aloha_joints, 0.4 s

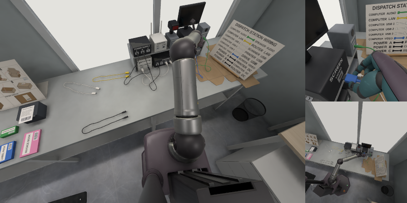R joints 2 60 -34 57 19 18 70, 813 -264 206, 64 14 -75, 21 -98 0, 7, tips 15 31 124, 15 60 126, 6 45 63, -10 43 56, -22 42 51. Torso joints 683. Base. Head -6 61. Camera 9 146 751, 48 -5 -87, -11 -99 0
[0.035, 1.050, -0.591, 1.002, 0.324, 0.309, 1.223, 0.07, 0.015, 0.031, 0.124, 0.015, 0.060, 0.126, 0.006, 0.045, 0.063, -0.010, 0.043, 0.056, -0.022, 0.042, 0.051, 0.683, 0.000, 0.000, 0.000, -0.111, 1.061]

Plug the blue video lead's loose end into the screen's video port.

[0.013, 1.093, -0.648, 0.938, 0.327, 0.362, 1.294, 0.00, 0.019, 0.056, 0.115, 0.021, 0.034, 0.114, 0.006, 0.045, 0.063, -0.011, 0.043, 0.056, -0.022, 0.042, 0.051, 0.683, 0.000, 0.000, 0.000, -0.111, 1.061]
